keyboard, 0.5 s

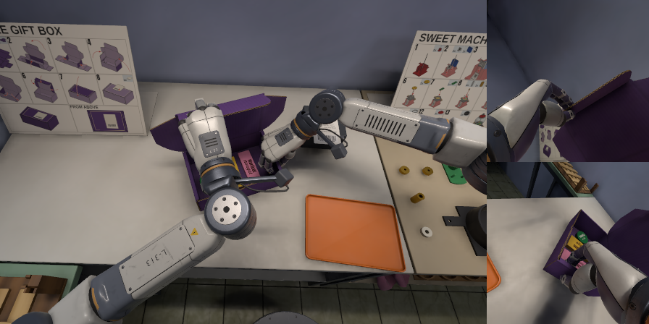R 101 589 325, -1 100 0, -94 -1 -34, 3, tips 15 35 123, 22 53 124, 8 53 124, -10 44 56, -22 41 51. L -65 388 328, -27 57 77, 19 82 -54, 2, tips 15 -40 125, 23 -57 126, 6 -57 126, -11 -43 56, -22 -42 51. Camera 631, 2 87 50, 100 -3 0

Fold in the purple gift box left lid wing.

R> x3 L> a51 f6 s67 k5 e4 l11 z75 thumb 0 38 0 index 0 -36 -1 middle 0 -36 -1 ring 0 3 8 little 0 3 8
